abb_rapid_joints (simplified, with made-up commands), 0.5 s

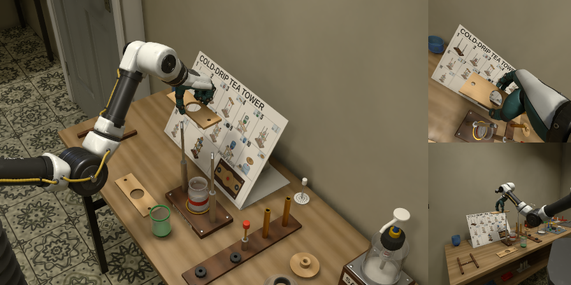R joints 50 21 85 7 -97 16, 605 -410 299, 4 2 -100, 91 -40 3, 54, tips 14 10 124, 24 79 125, 6 79 125, -10 43 57, -22 42 52. Torso joints 379. Base. Camera -324 -979 1148, 65 36 -67, 48 -88 0
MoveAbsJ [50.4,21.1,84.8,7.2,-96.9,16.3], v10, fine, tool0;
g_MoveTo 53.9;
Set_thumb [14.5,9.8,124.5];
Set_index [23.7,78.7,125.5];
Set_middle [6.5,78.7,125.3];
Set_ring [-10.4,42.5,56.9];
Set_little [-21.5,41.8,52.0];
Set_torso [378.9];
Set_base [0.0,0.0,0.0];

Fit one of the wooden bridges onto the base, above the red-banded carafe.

MoveAbsJ [44.3,40.2,98.3,25.4,-104.7,22.4], v300, fine, tool0;
g_MoveTo 39.2;
Set_thumb [15.0,19.9,123.4];
Set_index [23.4,74.2,125.1];
Set_middle [6.3,73.7,124.8];
Set_ring [-10.6,42.5,56.4];
Set_little [-21.4,41.4,51.4];
